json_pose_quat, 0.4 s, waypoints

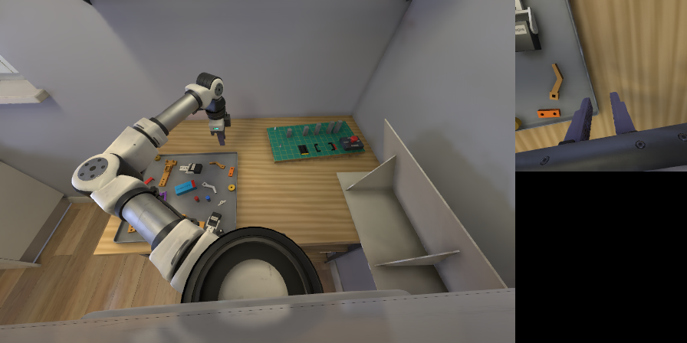R 769 110 75, 1 0 -100, 100 -1 1, 27. Base. Head -3 54. Camera 243 -4 573, 58 -3 -81, -6 -100 0
{"arm": {"position": [0.769, 0.110, 0.075], "rotation": [0.003, 0.709, 0.705, 0.003], "gripper": 0.027}, "base": [0.000, 0.000, 0.000], "head": [-0.058, 0.949]}

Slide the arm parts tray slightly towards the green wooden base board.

{"arm": {"position": [0.758, 0.170, 0.046], "rotation": [0.002, 0.709, 0.706, 0.003]}, "base": [0.000, 0.000, 0.001]}
